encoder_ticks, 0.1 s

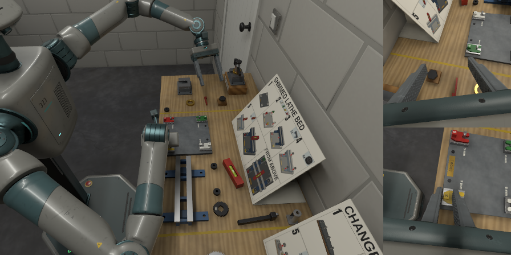R joints 62 36 -67 127 -102 75 -6, 468 -3 43, 0 55 -84, 100 0 0, 23. L joints 112 55 -123 86 -37 50 -64, 700 296 142, 23 -64 -73, -94 -34 0, 92. Torso joints 631. Base. Camera 545 -615 769, 4 69 -72, 100 -6 0
2753,2453,1288,3491,886,2896,1984,23,3319,2671,643,3021,1627,2614,1322,92,631,0,0,2048

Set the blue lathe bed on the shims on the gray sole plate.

2773,2464,1304,3496,917,2906,1983,23,3324,2664,639,3064,1612,2581,1350,92,631,0,0,2048
